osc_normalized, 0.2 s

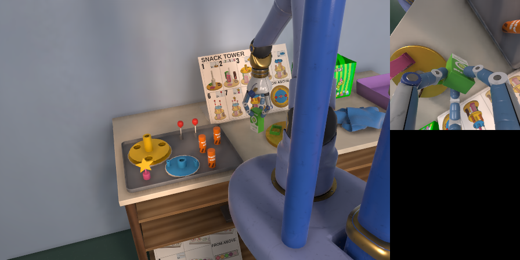R 457 -185 128, 0 0 -100, 100 5 0, 31, tips 0 -22 146, 22 12 146, -20 11 146. Base. Camera -363 517 711, 76 -39 -52, -50 -86 -7

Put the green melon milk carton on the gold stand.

[-0.017, -0.152, 0.002, -0.004, -0.002, -0.575, 0.78, 0.000, 0.000, 0.000, 0.000, 0.000, 0.000, 0.000, 0.000, 0.000, 0.000, 0.000, 0.000]
